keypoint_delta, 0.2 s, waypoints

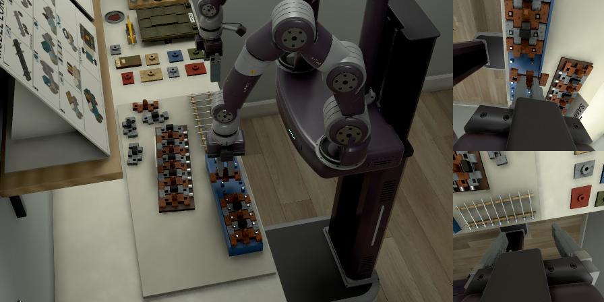R -48 1185 1486, 0 100 0, -22 0 98, 94. L -7 1221 1104, -1 100 0, -99 -1 -11, 13. Base. Camera 1331, 0 72 69, 100 0 0

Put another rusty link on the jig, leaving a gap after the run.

R499500500501500499501500499 L512507503515500500489499501 B501500499
